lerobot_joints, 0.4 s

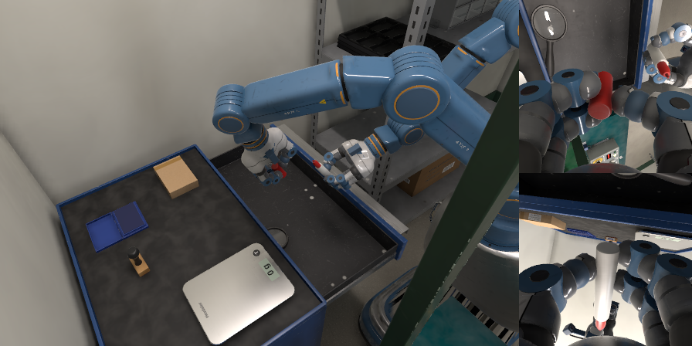R joints -52 59 -2 106 -23 -27 -99, 363 350 216, 29 81 -51, -96 24 -15, 12, tips 0 -17 115, 15 17 117, -15 17 117. L joints 31 29 -21 66 12 92 40, 382 504 316, -3 -42 -91, 1 -91 42, 6, tips 0 16 107, 16 -13 109, -15 -13 109. Torso joints 144. Camera -116 837 902, 61 -35 -71, -54 -84 -6
{"right_j1.pos": -51.6, "right_j2.pos": 58.8, "right_j3.pos": -2.4, "right_j4.pos": 106.2, "right_j5.pos": -23.2, "right_j6.pos": -27.1, "right_j7.pos": -98.6, "right_grip.pos": 10, "right_thumb_x.pos": 0.0, "right_thumb_y.pos": -17.2, "right_thumb_z.pos": 115.1, "right_index_x.pos": 15.3, "right_index_y.pos": 17.2, "right_index_z.pos": 116.8, "right_middle_x.pos": -15.2, "right_middle_y.pos": 16.7, "right_middle_z.pos": 116.8, "left_j1.pos": 30.9, "left_j2.pos": 28.7, "left_j3.pos": -21.0, "left_j4.pos": 66.3, "left_j5.pos": 11.8, "left_j6.pos": 91.7, "left_j7.pos": 40.3, "left_grip.pos": 5, "left_thumb_x.pos": 0.0, "left_thumb_y.pos": 15.7, "left_thumb_z.pos": 107.2, "left_index_x.pos": 15.7, "left_index_y.pos": -12.8, "left_index_z.pos": 109.3, "left_middle_x.pos": -15.3, "left_middle_y.pos": -13.1, "left_middle_z.pos": 109.4, "t1.pos": 144.0}

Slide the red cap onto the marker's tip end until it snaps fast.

{"right_j1.pos": -51.6, "right_j2.pos": 58.8, "right_j3.pos": -2.4, "right_j4.pos": 106.2, "right_j5.pos": -23.1, "right_j6.pos": -27.0, "right_j7.pos": -98.6, "right_grip.pos": 0, "right_thumb_x.pos": 0.0, "right_thumb_y.pos": -0.6, "right_thumb_z.pos": 104.5, "right_index_x.pos": 15.3, "right_index_y.pos": 2.6, "right_index_z.pos": 108.5, "right_middle_x.pos": -15.3, "right_middle_y.pos": 2.2, "right_middle_z.pos": 108.3, "left_j1.pos": 27.2, "left_j2.pos": 22.3, "left_j3.pos": -19.7, "left_j4.pos": 75.5, "left_j5.pos": 13.3, "left_j6.pos": 93.3, "left_j7.pos": 43.6, "left_grip.pos": 3, "left_thumb_x.pos": 0.0, "left_thumb_y.pos": 14.8, "left_thumb_z.pos": 106.9, "left_index_x.pos": 14.7, "left_index_y.pos": -11.1, "left_index_z.pos": 108.4, "left_middle_x.pos": -15.4, "left_middle_y.pos": -13.0, "left_middle_z.pos": 109.5, "t1.pos": 144.0}
